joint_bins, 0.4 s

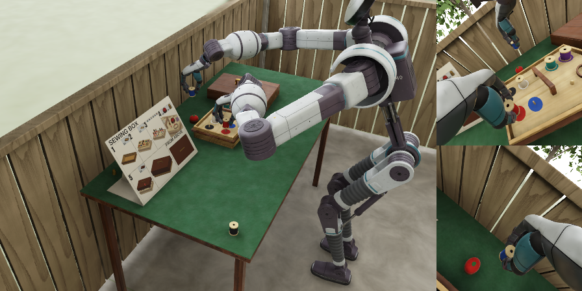R joints 102 19 -80 78 47 -69 52, 899 57 155, 0 -1 -100, 98 17 0, 24, tips 21 33 153, 30 80 155, 6 75 154. L joints 91 60 -80 129 37 -76 73, 631 194 121, 1 1 -100, -100 0 -1, 23, tips 21 -36 153, 30 -81 155, 6 -77 154. Torso joints 450. Base. Camera -83 1699 1158, 37 -73 -58, -89 -45 1

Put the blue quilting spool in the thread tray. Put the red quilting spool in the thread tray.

128 128 128 128 128 128 128 20 128 128 128 128 128 128 128 128 128 126 129 129 128 129 132 129 19 128 128 128 128 128 128 128 128 128 128 128 128 128
